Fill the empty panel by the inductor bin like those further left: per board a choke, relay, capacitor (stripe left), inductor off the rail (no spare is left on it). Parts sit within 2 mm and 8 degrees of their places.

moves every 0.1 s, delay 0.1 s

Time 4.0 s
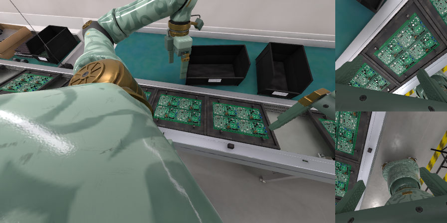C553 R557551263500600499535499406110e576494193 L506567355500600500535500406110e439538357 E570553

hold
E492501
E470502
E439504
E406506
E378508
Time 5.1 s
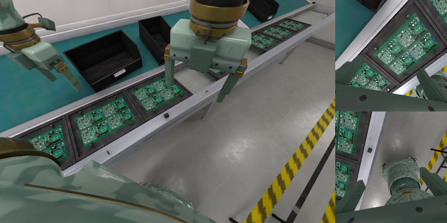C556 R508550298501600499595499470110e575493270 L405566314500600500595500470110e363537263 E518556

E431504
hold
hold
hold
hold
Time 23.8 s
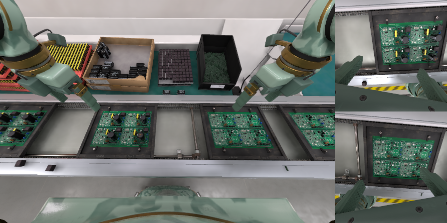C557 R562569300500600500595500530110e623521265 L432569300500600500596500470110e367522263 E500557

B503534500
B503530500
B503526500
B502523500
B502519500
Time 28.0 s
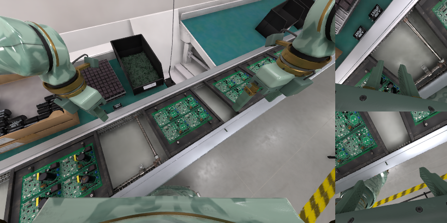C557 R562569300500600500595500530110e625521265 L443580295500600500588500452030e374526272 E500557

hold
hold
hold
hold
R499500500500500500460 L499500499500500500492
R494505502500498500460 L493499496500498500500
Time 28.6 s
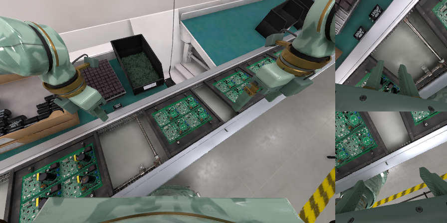C557 R562569300500600500595500530110e625521265 L444580295500600500588500452030e374526272 E500557

R486511505500496500460 L485499492501496500500
R473521509500493500460 L470498492502493500500
R463530513500490500500 L455497492502489500500
R458534516501488500500 L442497490502487500500
R459534515501488500500 L435497486502486500500
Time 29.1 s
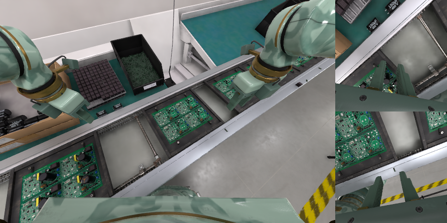C557 R551578304500600499592500539034e618524276 L431579292500600502592501462022e366528258 E500557

R468525511501491500500 L432497478502485500500
R480515507501495501500 L432497469502485500500
R491507503 L438497461502486501500e505524417
R498502500500499500500 L444497455502486501500e516523423
L453498453502485501500e523521429
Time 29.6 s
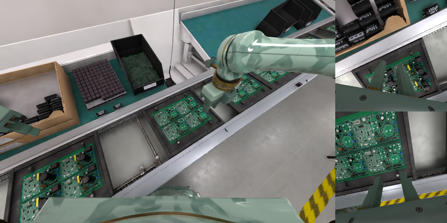C557 R537590310500600500586500552034e607530288 L395578279499600507599502488022e361539214 E500557

R500499500 L457498452502485501500e528519437
L455497457502485501500e529516449
L449497463502485500500e526507459
L445498468502485500500e521503471
L443497469502485501500e515504482
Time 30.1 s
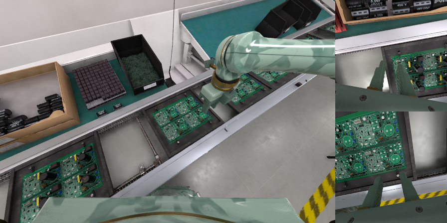C557 R537590310500600500585500552034e606530289 L369576256497599511599501516022e375549182 E500557

L442497468502485501500e510507490
L441497470502485501500e504509498
L439498478502486501500e495506508
L437498489502487501500e486504519
L442500510501490501500e476502534
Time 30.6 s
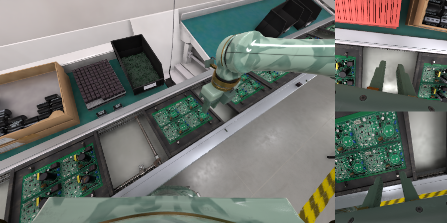C557 R537590310500600500585500552034e606530289 L334575240493599515590499545022e377553181 E500557

Re500501500 L448501529500493501500e471499545
L458501540e474497548
L469501542500499502500
L474501542
L476500540
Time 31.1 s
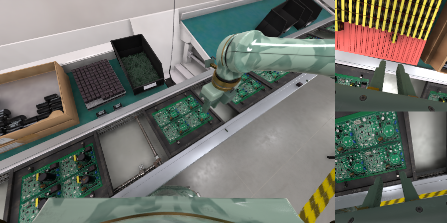C557 R537590309500600500585500552034e606530288 L311576256492599515585499552022e364549204 E500557

L482500530
L488499521
L494498511
L498499504
hold
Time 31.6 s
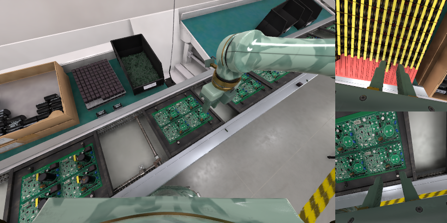C557 R537590309500600500585500552034e606530288 L304576268492599515585500552022e361544214 E500557

L500499500
hold
hold
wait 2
R509499497 L502505496500500500487
R519497494 L504511491
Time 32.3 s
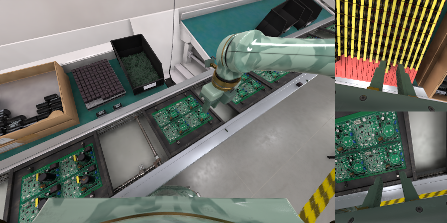C557 R537590309500600500585500552034e606530288 L304576268491598515585500552022e361544213 E500557

R536495489500501500500 L506517487500499501500e505514485
R550494485500502500500 L507522486e507519484
R559493483 L505519491500499500500
R564492481500501500500 L502514497
R565492481500502500500 L500507500
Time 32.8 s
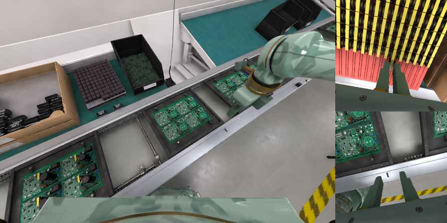C557 R565587302499600500586500550034e628532263 L307587263490598514585501553008e364552207 E500557

R564493481 L500501500500500500491
R562493481499501499500
R556493483499501499500
R542495488500501499500
R525497493
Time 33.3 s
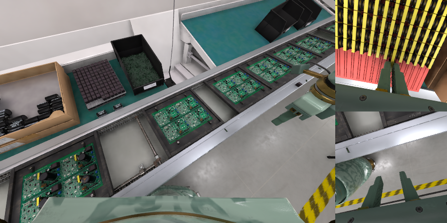C557 R594584294499600500588501548034e636534237 L306588263490598514584501553005e363552207 E500557

R512498497
hold
hold
hold
L500493499
L502485495
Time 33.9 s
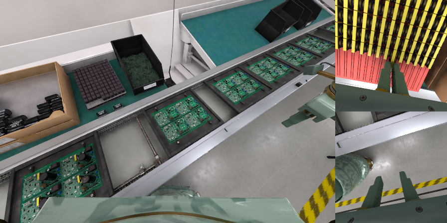C557 R598583293500600500588500548034e636535231 L307587263490598514585501553005e363552207 E500557

L511480481
L521480466e511506470
L528487454e519510458
L534496448e527510450
L543500453e531507450
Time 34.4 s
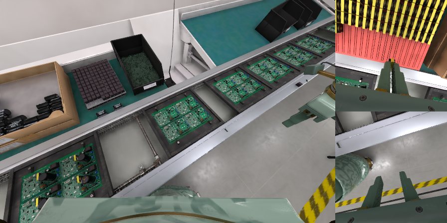C557 R598583292500600500588500548034e637535230 L316579247489598515584501554005e372554189 E500557

L552501466e533502455
L558502491499500498500e525497468
L561503513e515492481
R500500500 L561504525498501497500e505488490
L560503530e497486498
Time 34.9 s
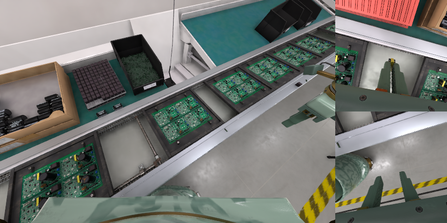C557 R598583292500600500588500548034e637535231 L345580240490599513584502554005e383553173 E500557

L560503531499500498500e491484504
L557504532499500498500e484485513
L546504538e474484529
L535504545499500498500e466483543
L535503552499500498500e463482559
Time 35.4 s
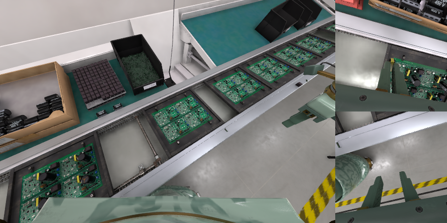C557 R598583292500600500588500548034e636535231 L372582256491599511585502553005e376546180 E500557

L541503555499501498500e465483570
L554503556e471483583
L563502552500500499500
L572503544499500499500
L578503535
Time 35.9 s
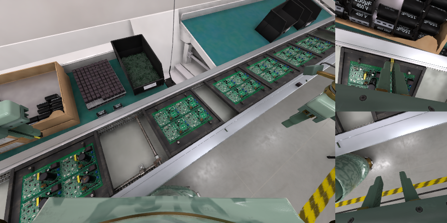C557 R598583292500600500588500548034e637535231 L401585287494599508585501553005e359535232 E500557

L580503523499500498500e521491594
L578504512e531489585
L572503502499500498500
L564503498
L559503507499500498500
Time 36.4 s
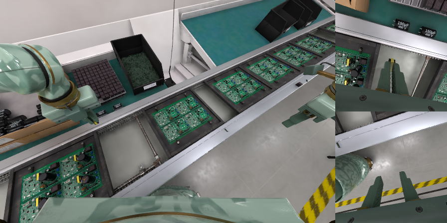C557 R598583292500600500588500548034e636535230 L438587295495600506585501553005e372530269 E500557

L559504520
L560504529499501498500
L561504531499501498500e556505538
L560503531e557507531
L560503531500500498500e558507525
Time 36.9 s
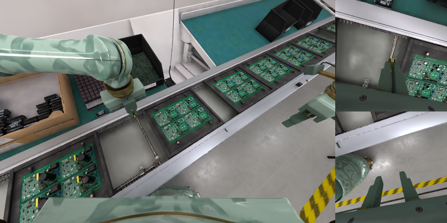C557 R598583292500600500588500548034e637535231 L470589305497600503585501553005e399529295 E500557

L559503531500500498500e557507519
L559504532e560508515
L560503532500500498500e560509509
L558505530e562510504
L551513526500501499500e556515498
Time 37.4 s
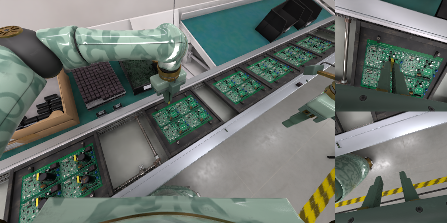C557 R598583292500600500588500548034e636535230 L502591322499600500585501553005e432533305 E500557

L540521521
L524523513501500499500
L508519505
L501511501
hold
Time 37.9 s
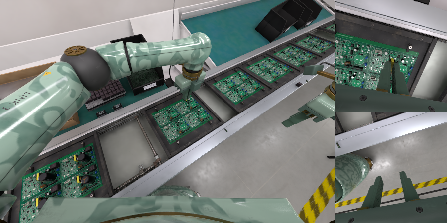C557 R598583292500600500588500548034e636535231 L520601331500600499585501552005e452541303 E500557

hold
L500499499
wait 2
L502503499
L503508498500501500500
L504510497
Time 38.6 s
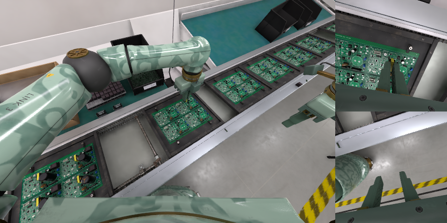C557 R598583292500600500588500548034e637535231 L520603331500600500585500552005e453542303 E500557

L503509498500501499500
L501505499
hold
L500501499
hold
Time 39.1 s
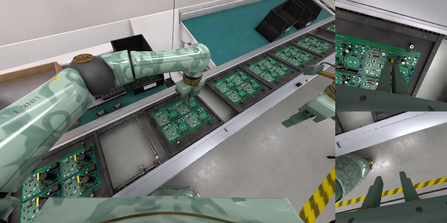C557 R598583292500600500588500548034e637535231 L521606330501600500586499551005e454545303 E500557

L501502499
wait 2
L500502498
L500503499
L499503500
hold
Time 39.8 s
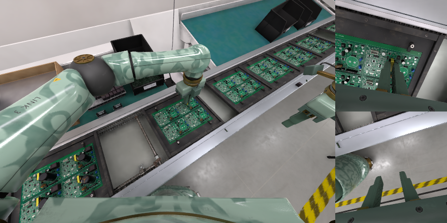C557 R598583292500600500588500548034e636535231 L522607330501600500586500551005e454545303 E500557

L500500500
hold
hold
L500500500500500500510
L500500500500500500507
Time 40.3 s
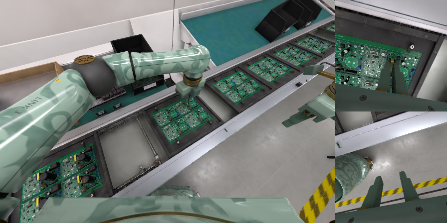C557 R598583292500600500588500548034e637535231 L522607330501600500586500551014e454545303 E500557

hold
hold
L500499499500500500497
hold
hold
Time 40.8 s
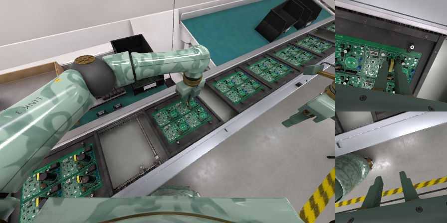C557 R598583292500600500588500548034e637535231 L522607330501600499586500551013e454545303 E500557

L500492499
L497483498500500500509
L482479491
L466480483501500501500
L452484476
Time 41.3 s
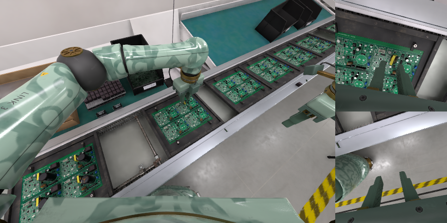C557 R598583292500600500588500548034e636535231 L516600327500600500586500551022e449542304 E500557

L445489472501500501500
L442491470
L440491469500499501500e440491489
L440492469500499502500e441492484
L442492470500500502500e445491480
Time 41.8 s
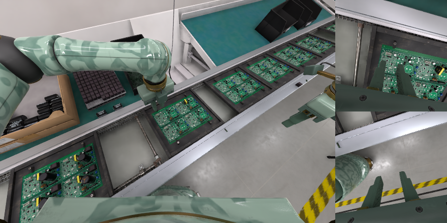C557 R598583292500600500588500548034e637535231 L486594313500600503586499551022e417535302 E500557

L441491470500500502500e445491474
L440491470500500502500e444493467
L441491470501500502500
L441492472
L441491485500500501500
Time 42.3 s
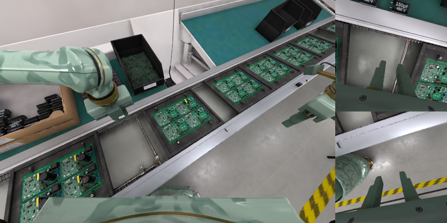C557 R598583292500600500588500548034e637535231 L451589296497600506586499551022e381530280 E500557

L440491498501500501500
L435491500501499502500
L429492495501499502500
L425492485
L422491474501500502500
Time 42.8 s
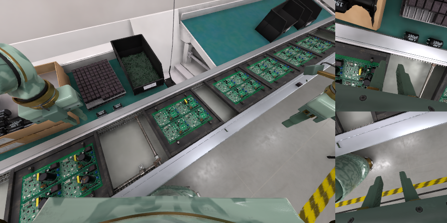C557 R598583292500600500588500548034e637535230 L419585294496600508586499552022e363532252 E500557

L425491463501500502500
L431492455501500502500
L441492449501500502500e519517414
L452492447501500502500e527519425
L460492449501500501500e531519436
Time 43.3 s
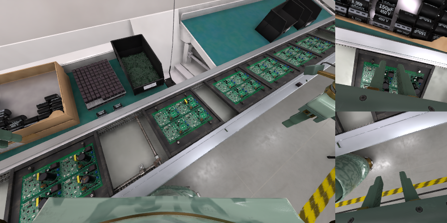C557 R598583292500600500588500548034e637535230 L381580269494599511586499551022e367541194 E500557

L464492452501499501500e532516448
L457492460501499502500e527514463
L446492468501500502500e518514480
L439492475e507510493
L438494485500500501500e496506506
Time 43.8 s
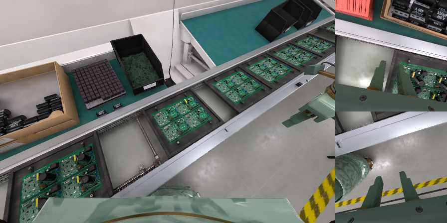C557 R598583292500600500588500548034e637535231 L355575250492599514586499552022e378550178 E500557

L439496504e484506522
L443499523500499502500e475502537
L455501535e474498541
L465501540e478495543
L471501541e482495542
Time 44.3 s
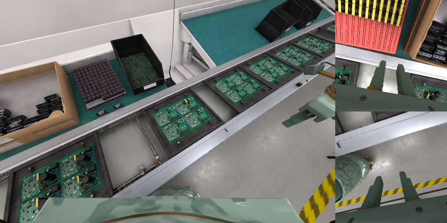C557 R598583292500600500588500548034e637535230 L330574259492599514585499552022e369550191 E500557

L475502540
L481501530
L487501519
L493500510501500501500
hold
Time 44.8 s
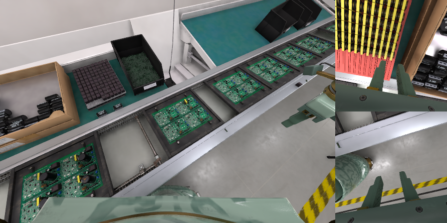C557 R598583293500600500588500548034e637535231 L320576276491599514585500552022e362546209 E500557

hold
hold
hold
L500505501496499506495
L501512502492497512500
L501519504489495517500e500501502
